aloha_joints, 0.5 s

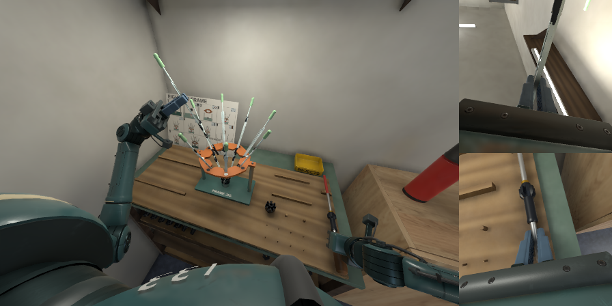R joints 74 58 -119 121 15 -57 -84, 426 -243 790, 58 0 -81, 1 -100 1, 8. L joints 17 25 22 100 131 -68 -63, 470 293 1180, 37 -77 51, 90 44 2, 8. Torso joints 404. Base. Head 19 40. Camera 110 28 1342, 72 25 -64, 33 -95 0
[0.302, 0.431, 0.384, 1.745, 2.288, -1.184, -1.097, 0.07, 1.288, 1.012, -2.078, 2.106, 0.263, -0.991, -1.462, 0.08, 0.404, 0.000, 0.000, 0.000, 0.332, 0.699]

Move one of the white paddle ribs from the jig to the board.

[0.280, 0.716, 0.399, 1.927, 2.070, -0.964, -0.774, 0.00, 1.287, 1.013, -2.078, 2.108, 0.259, -0.991, -1.460, 0.32, 0.404, 0.000, 0.000, 0.000, 0.331, 0.699]
